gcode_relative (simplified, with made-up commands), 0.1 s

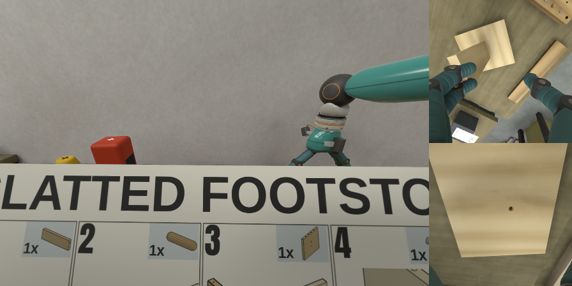R 566 -283 815, 0 -1 -100, 20 -98 1, 126, tips 0 -102 125, 12 101 130, -12 102 129. L 305 436 1060, 7 0 -100, -89 -46 -7, 61, tips 0 40 145, 12 -39 147, -12 -39 147. Base. Head 0 22. Camera 201 0 1069, 93 0 -38, 0 -100 0

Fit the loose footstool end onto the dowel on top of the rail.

T1 G91 G1 X2.1 Y0.6 Z-12.6
T2 G91 G1 X0.0 Y0.0 Z0.0 A0.0 B0.0 C0.0 S62.0
